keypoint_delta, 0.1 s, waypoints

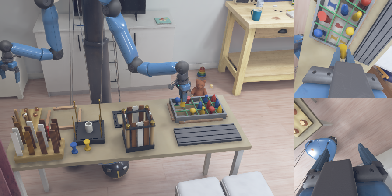R -859 1064 1643, -9 99 -6, -96 -7 28, 94. L 233 1069 1457, 12 99 6, 40 1 -91, 20. Base. Camera 1226, 1 59 81, 100 -1 0

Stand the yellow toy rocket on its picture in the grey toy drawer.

R499500500 L500543500493499519509500482 B500500500
